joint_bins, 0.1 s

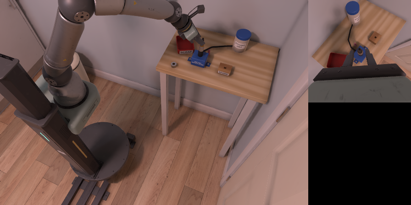R joints 83 27 42 104 -47 24 -141, 438 -482 153, 39 -47 -79, -77 -64 0, 36. Torso joints 456. Base. Camera -360 -642 890, 48 25 -84, 40 -92 -5

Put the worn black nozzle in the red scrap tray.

125 129 124 128 124 124 132 83 128 128 128 128
